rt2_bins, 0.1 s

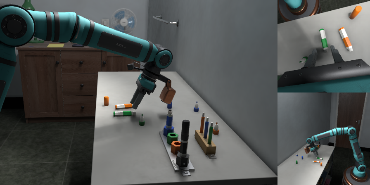R 710 154 56, -43 7 -90, 16 99 0, 46. Camera 379 -904 478, 30 90 -32, 95 -30 3

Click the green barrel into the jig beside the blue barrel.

0 128 128 128 128 128 128 149
